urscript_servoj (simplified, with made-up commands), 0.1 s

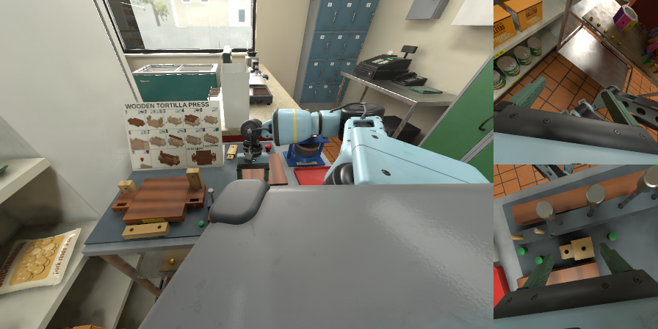R joints 125 101 -114 113 -77 84 -107, 288 -483 883, -16 31 -94, 89 45 0, 87. L joints 37 76 -97 132 -56 -30 -78, 188 209 717, 47 -57 -67, -63 -75 20, 110. Torso joints 428. Base. Head -66 40. Camera 137 -78 1347, 31 -70 -64, -92 -40 0
right: servoj([2.1802, 1.7712, -1.9838, 1.9693, -1.3504, 1.4684, -1.8676])
right: rq_move(53)
left: servoj([0.6442, 1.3203, -1.6940, 2.3034, -0.9748, -0.5299, -1.3659])
left: rq_move(0)
set_torso([0.428])
set_base([0.000, 0.000, 0.0000])
set_head([-1.1578, 0.6985])

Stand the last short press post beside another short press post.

right: servoj([2.1691, 1.7668, -1.9818, 1.9677, -1.3525, 1.4608, -1.8662])
left: servoj([0.6438, 1.3194, -1.6941, 2.3026, -0.9747, -0.5294, -1.3657])
set_base([0.000, 0.000, -0.0004])
